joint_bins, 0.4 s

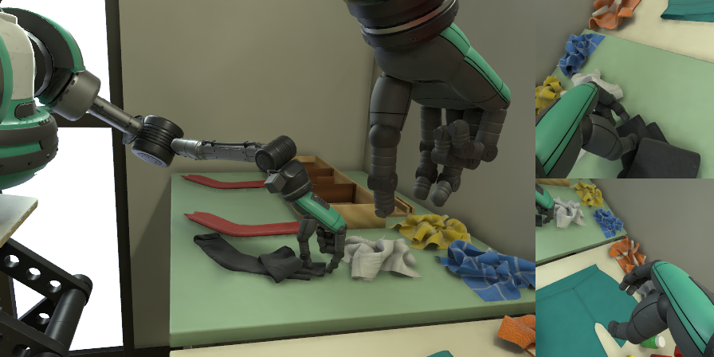R joints -4 103 23 101 112 -61 -12, 503 -380 278, -1 1 -100, 89 45 0, 49, tips 15 15 125, 23 79 126, 6 79 126, -10 40 66, -22 39 59. L joints 60 22 -62 87 37 -67 32, 578 7 17, -4 1 -100, -91 40 4, 12, tips 15 -28 124, 16 -65 125, 6 -44 74, -10 -40 66, -21 -39 59. Torso joints 220. Base. Camera 312 -685 377, 22 94 -26, 98 -21 4

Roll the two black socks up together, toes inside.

128 128 128 128 128 128 128 131 128 128 128 128 128 128 128 128 128 128 128 128 128 128 128 127 130 128 132 127 127 129 13 128 125 128 128 131 128 128 128 128 128 128 128 128 128 128 128 128 128 128
